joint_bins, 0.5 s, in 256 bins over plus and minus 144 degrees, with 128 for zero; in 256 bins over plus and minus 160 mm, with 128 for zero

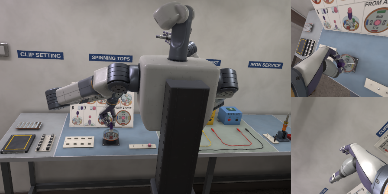R joints 51 16 -27 126 11 -66 119, 570 -32 1431, 50 86 12, 86 -51 8, 96, tips 15 -12 123, 21 106 124, 4 106 125, -13 107 122, -28 104 102. L joints 40 55 -64 120 44 -95 109, 423 244 920, -22 -27 -94, -59 -73 35, 15, tips 16 -31 124, 24 -60 125, 6 -62 125, -10 -41 58, -21 -40 53. Torso joints 809. Base. Camera -884 260 1594, 92 -14 -35, -13 -99 8

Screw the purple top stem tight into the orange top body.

128 128 128 128 128 128 128 255 128 128 128 128 128 128 128 128 128 128 128 128 128 128 128 132 132 123 127 135 146 75 0 128 127 127 128 128 128 128 129 128 128 127 127 127 127 127 128 128 128 128
